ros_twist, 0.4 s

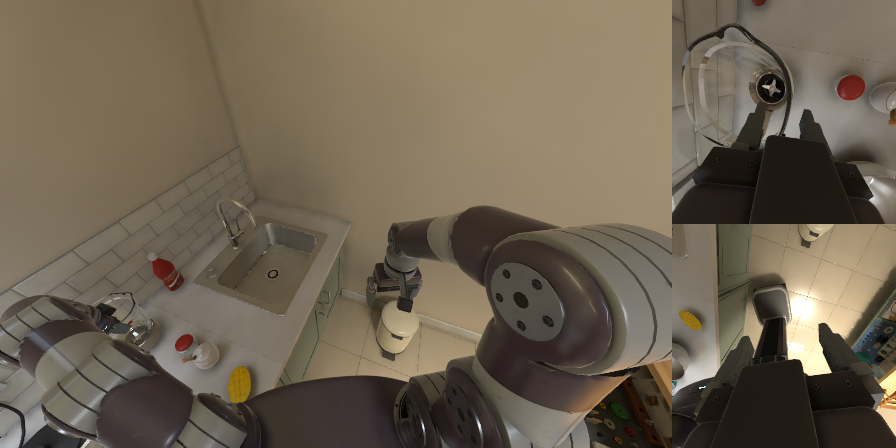R 303 -174 1333, 0 0 -100, 0 -100 0, 94. L 402 669 1129, 29 11 -95, -43 -88 -23, 50. Base. Head -6 43. Camera 24 -6 1869, 73 -7 -68, -10 -99 0

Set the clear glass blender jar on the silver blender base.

right_twist: {linear: {x: 0.000, y: -0.002, z: 0.000}, angular: {x: 0.00, y: 0.00, z: 0.00}}
right_gripper: {position: 0.094}
left_twist: {linear: {x: 0.018, y: -0.016, z: -0.093}, angular: {x: -0.14, y: 0.07, z: 0.01}}
left_gripper: {position: 0.050}
cmd_vel: {linear: {x: 0.000, y: 0.000}, angular: {z: 0.000}}
head: {pan: 0.00, tilt: 0.00}
